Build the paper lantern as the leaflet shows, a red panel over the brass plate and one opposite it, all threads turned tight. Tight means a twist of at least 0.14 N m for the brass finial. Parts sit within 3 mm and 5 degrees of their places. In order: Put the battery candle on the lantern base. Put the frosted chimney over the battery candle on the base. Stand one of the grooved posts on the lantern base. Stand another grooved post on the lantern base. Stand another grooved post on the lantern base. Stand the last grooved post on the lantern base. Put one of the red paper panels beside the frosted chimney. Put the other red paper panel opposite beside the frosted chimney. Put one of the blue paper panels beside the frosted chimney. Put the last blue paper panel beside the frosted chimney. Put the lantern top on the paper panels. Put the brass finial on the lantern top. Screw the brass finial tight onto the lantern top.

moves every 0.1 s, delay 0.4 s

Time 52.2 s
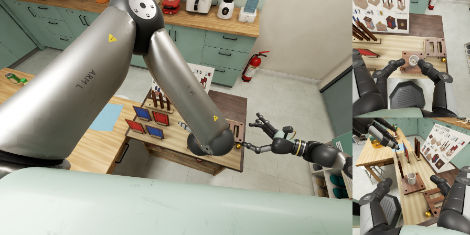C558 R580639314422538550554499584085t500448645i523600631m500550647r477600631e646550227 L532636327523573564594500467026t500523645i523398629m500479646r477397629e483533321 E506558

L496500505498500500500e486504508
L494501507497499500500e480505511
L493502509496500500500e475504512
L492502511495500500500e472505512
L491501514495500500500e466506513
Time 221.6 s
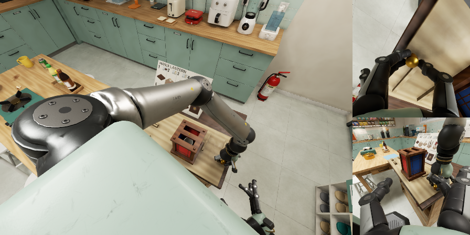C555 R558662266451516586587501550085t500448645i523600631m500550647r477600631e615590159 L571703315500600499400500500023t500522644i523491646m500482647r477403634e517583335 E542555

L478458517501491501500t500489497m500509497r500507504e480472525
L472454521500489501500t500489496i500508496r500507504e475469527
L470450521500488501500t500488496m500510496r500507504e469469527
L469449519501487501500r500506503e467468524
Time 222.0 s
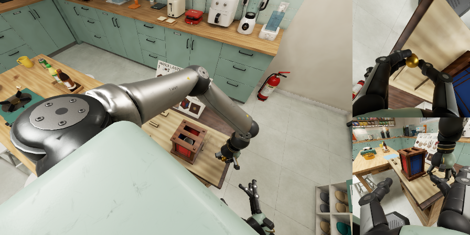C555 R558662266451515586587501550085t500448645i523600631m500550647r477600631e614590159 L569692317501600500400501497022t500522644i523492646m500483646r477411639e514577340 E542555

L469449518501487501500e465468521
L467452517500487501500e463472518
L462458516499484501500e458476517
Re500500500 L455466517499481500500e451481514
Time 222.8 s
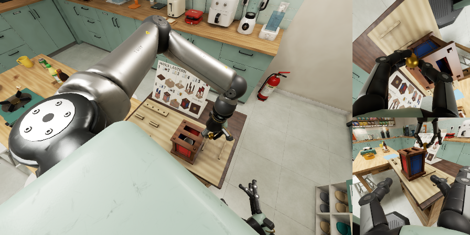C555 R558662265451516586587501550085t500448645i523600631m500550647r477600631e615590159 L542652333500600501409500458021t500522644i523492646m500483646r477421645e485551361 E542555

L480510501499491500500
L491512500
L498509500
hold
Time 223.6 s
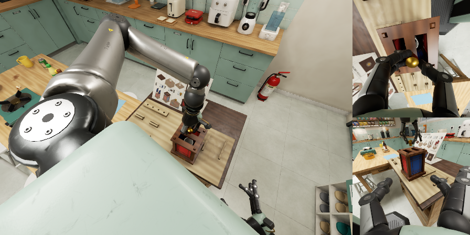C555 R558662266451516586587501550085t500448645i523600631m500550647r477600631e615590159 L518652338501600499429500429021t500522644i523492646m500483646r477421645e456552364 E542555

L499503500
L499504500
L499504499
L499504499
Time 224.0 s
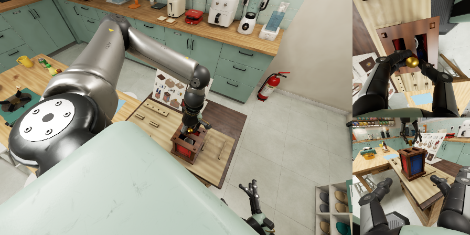C555 R558662265451516586587501550085t500448645i523600631m500550647r477600631e615590159 L518651338501600499429500429021t500522644i523492646m500483646r477422645e456552364 E542555

L499504500
L499504500
L499504499
L499504499i500506498e503500500
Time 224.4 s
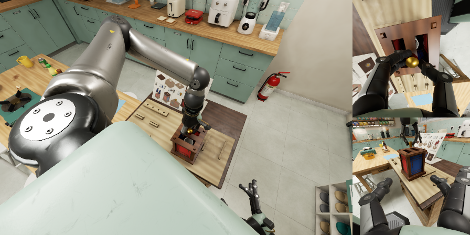C555 R558662265451516586587501550085t500448645i523600631m500550647r477600631e615590159 L518654338501600499429500429021t500522644i523492646m500483646r477422645e456553364 E542555

L499504499e504498500
Le502500500
L499499499
hold
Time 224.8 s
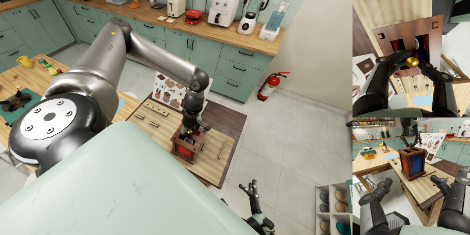C555 R558662265451516586587501550085t500448645i523600631m500550647r477600631e615590159 L518656338501600499429500429021t500522644i523492646m500483646r477422645e456554364 E542555

hold
hold
hold
hold
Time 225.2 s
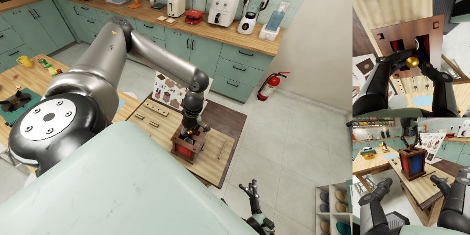C555 R558662266451516586587501550085t500448645i523600631m500550647r477600631e615590159 L518656338501600499429500429021t500522644i523492646m500483646r477422645e457553364 E542555

L499499500500504500500
L500499500500524500500
L502499500500546500500e506494500
L502499500500556500500
L503499499501559500500
L502499498500559500500e507494501
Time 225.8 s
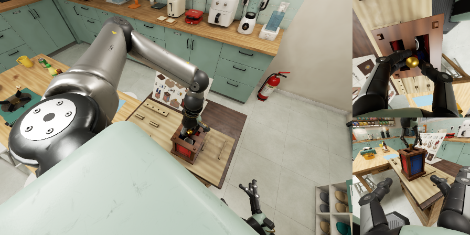C555 R558662265451516586587501550085t500448645i523600631m500550647r477600631e615590159 L518656338501600499424500435021t500522644i523492646m500483646r477422645e457553364 E542555

L502500498500560500500
L501500498500558500500e508493500
L501499497500558499500
L500499497500558499500e507493499
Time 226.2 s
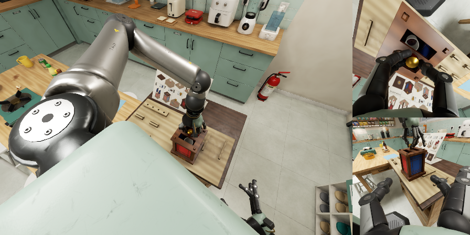C555 R558662265451516586587501550085t500448645i523600631m500550647r477600631e615590159 L520656338501600500401501512021t500522644i523492646m500483646r477422645e459552364 E542555

L500499496501558500500
L499500496501558500500e509493499
L498500497500559500500e507492499
L498499497500558500500e501501500
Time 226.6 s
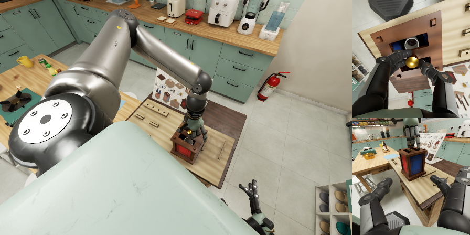C555 R558663265451516586587501550085t500448645i523600631m500550647r477600631e615590159 L521657338501600499446501584021t500522644i523492646m500483646r477422645e462549364 E542555

L497500497500558500500
L496500498500558500500
L496499498500559499500
L496500498500559499500e496504500
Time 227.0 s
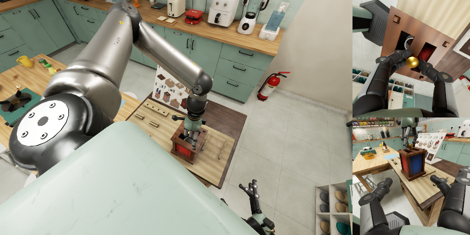C555 R558662266451516586587501550085t500448645i523600631m500550647r477600631e615590159 L520657336500600500531500595021t500522644i523492646m500483646r477422645e464545364 E542555

L496500499500558500500e495503501
L496499500500558500500
L496500501500559499500e496500500
L496500502501558499500e494505500
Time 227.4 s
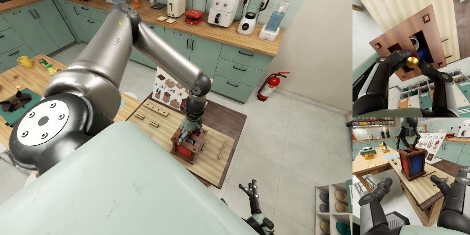C555 R558663265451516586587501550085t500448645i523600631m500550647r477600631e615590159 L519657335501600500593500537021t500522644i523492646m500483646r477422645e464546364 E542555

L497499502501559500500
L498499502500559500500
L499500502500559500500
L499500502500558500500e502492500
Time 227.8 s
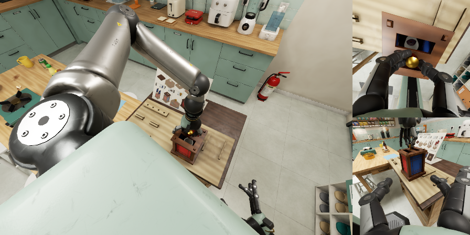C555 R558663265451516586587501550085t500448645i523600631m500550647r477600631e615590159 L518657336501600500588499452021t500522644i523492646m500483646r477422645e462546364 E542555

L499499502500554500500
L499499501500534500500
L499500500500512500500
L499500500
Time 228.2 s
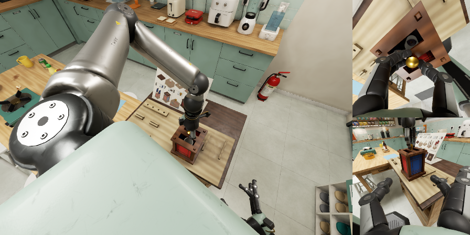C555 R558662265451516586587501550085t500448645i523600631m500550647r477600631e615590159 L518657337501600500519500402021t500522644i523492646m500483646r477422645e462545364 E542555

hold
Lt500491497i500504499m500509497
Lt500497499i500501500m500503499
Lt500501500i500499500m500499500
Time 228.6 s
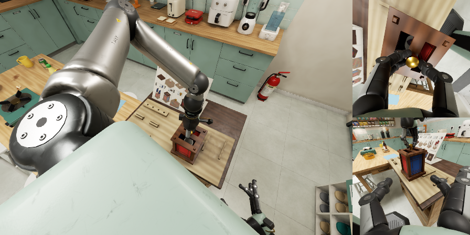C555 R558662266451516586587501550085t500448645i523600631m500550647r477600631e615590159 L518657338501600500477500403021t500522644i523492646m500483646r477422645e462543364 E542555

hold
L499500499500497500500t500501500i500499500m500499500
L499500498500477500500t500501500i500499500m500499500
L498499497500456500500t500503500i500496500m500497500r500498499e497504501
L498499496500446500500t500506500i500490500m500494500r500491495
L500500496500446500500t500506500i500485500r500486493
L501500496500444500500t500503500m500497500r500482489e501507500
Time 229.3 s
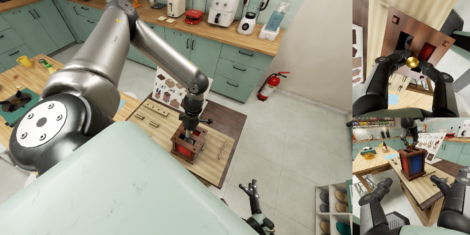C555 R558663266451516586587501550085t500448645i523600631m500550647r477600631e615590159 L518657338501600500479500402025t500524645i523491646m500481646r477422645e462544364 E542555

L501499497500444500500i500493500r500486491e501505500
L502498497500444500500t500498500r500489492
L502499498500445500500t500497500r500493494
Re500501502 L502500499500445500500e501505500
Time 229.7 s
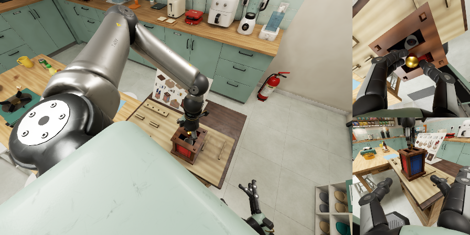C555 R558663265451516586587501550085t500448645i523600631m500550647r477600631e615591159 L518658336500600500550500413034t500528645i523483646m500477646r477415641e461547364 E542555

L502499499500445500500r500498498
L502499499500444500500
L502500500500444500500
L502499502500444500500e500505500
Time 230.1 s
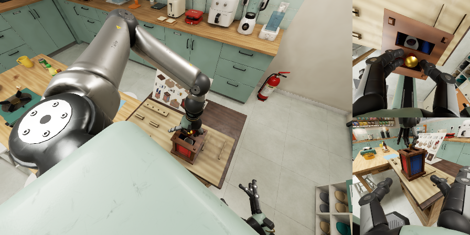C555 R558663266451516586587501550085t500448645i523600631m500550647r477600631e615590159 L519657335500600500598499480035t500528645i523476646m500476646r477399631e461549365 E542555

L501500502500444500500
L501499502500444500500
L500499502500444500500e499503500
L499500503500445500500
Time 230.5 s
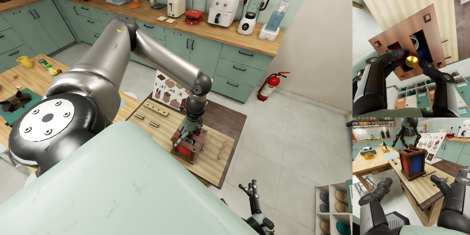C555 R558663265451516586587501550085t500448645i523600631m500550647r477600631e615590159 L520657335501600500581500559033t500526645i523476646m500476646r477397629e461552364 E542555

L499499503500446500500
L498499502500445500500
L498500502500445500500e497504500
L497500502500444500500
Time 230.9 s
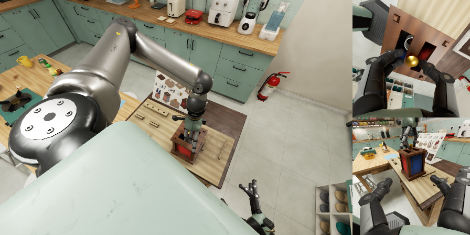C555 R558662265451516586587501550085t500448645i523600631m500550647r477600631e615590159 L521657337501600500509500600033t500526645i523476646m500476646r477397629e460554364 E542555

L497499502500444500500
L496499501500445500500e495503500
L496499500499444500500e499495500
L496499500500444500500e501495500
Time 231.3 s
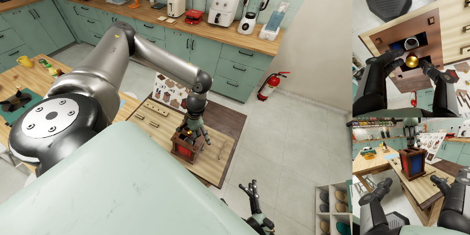C555 R558662265451516586587501550085t500448645i523600631m500550647r477600631e615590159 L521657338501600500433501574033t500526645i523476646m500476646r477397629e458556364 E542555

L496499499500445500500e498499500
L496500498500445500500e495505500
L496499498500447500500e495505500
L497500498500468500500e498503500
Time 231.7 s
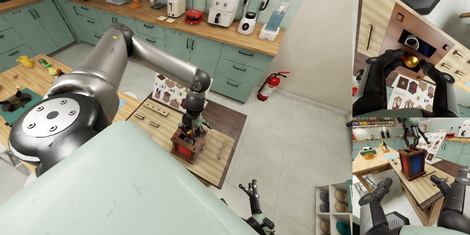C555 R558663265451516586587501550085t500448645i523600631m500550647r477600631e615590159 L520657339501600500400501499033t500526645i523476646m500476646r477397629e457557364 E542555

L499499499500489500500
hold
hold
hold
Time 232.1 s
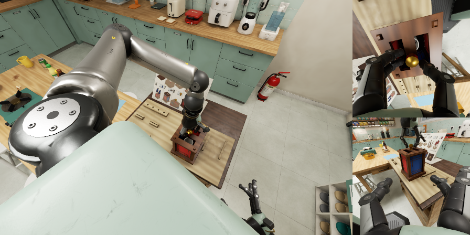C555 R558662265451516586587501550085t500448645i523600631m500550647r477600631e615590159 L518657338501600500432500426033t500526645i523476646m500476646r477397629e455558364 E542555

hold
hold
hold
hold
Lt500497500i500503500m500503500
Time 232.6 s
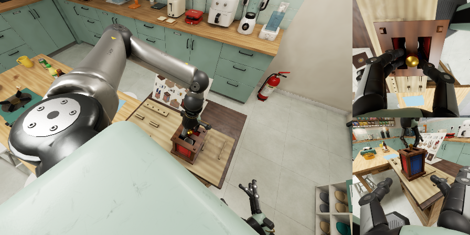C555 R558663265451516586587501550085t500448645i523600631m500550647r477600631e615590159 L518657338501600500440500420033t500526645i523476646m500476646r477397629e455558364 E542555

Lt500496500i500504500m500504500
Lt500496500i500504500
L499500499t500496500i500504500m500504500
Lt500496500i500504500m500504500
Lt500501500i500504500m500504500
Li500504500m500499500
Li500504500m500499500
Li500504500
